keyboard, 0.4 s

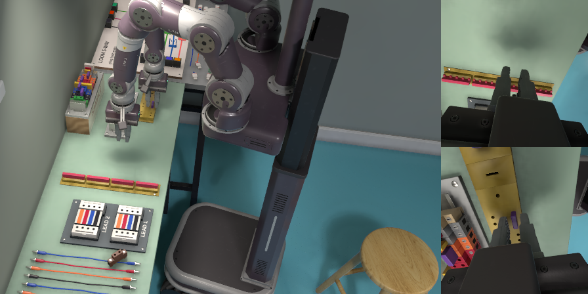R -94 1341 1481, 0 100 0, 100 0 -6, 19. L -164 1256 1222, 0 100 0, 100 0 -7, 15. Base. Camera 1378, 8 72 69, 99 -11 0

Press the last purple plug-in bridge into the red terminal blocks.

R> f1 x12
